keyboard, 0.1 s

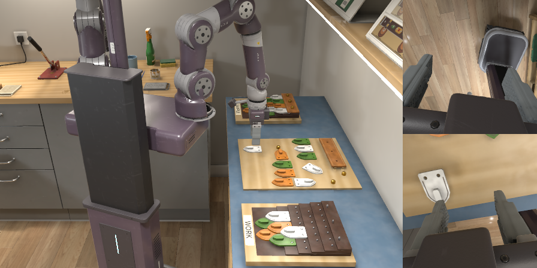R 180 750 1359, 0 100 -2, -3 -2 -100, 62. L -439 587 1735, 0 100 0, 92 0 -39, 94. Base. Camera 849, -1 47 88, 100 3 0

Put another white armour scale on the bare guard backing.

R> a2 f5 w19
